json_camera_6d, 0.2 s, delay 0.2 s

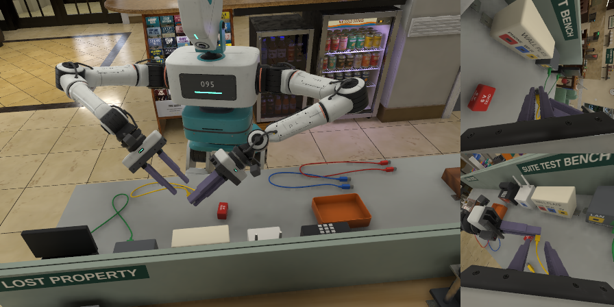R -153 94 956, 66 71 25, -74 67 4, 39. L -108 137 949, -73 68 4, -47 -46 -75, 11. Base. Camera 762, -5 -81 -59
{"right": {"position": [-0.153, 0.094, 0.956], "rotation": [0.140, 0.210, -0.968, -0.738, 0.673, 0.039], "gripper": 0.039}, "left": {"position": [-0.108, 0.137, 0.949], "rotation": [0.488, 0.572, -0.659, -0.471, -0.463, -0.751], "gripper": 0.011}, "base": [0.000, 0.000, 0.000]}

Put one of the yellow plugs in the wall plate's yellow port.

{"right": {"position": [-0.151, 0.096, 0.957], "rotation": [0.140, 0.208, -0.968, -0.738, 0.674, 0.038], "gripper": 0.039}, "left": {"position": [-0.108, 0.138, 0.949], "rotation": [0.489, 0.572, -0.658, -0.472, -0.462, -0.751], "gripper": 0.000}, "base": [0.000, 0.000, 0.000]}
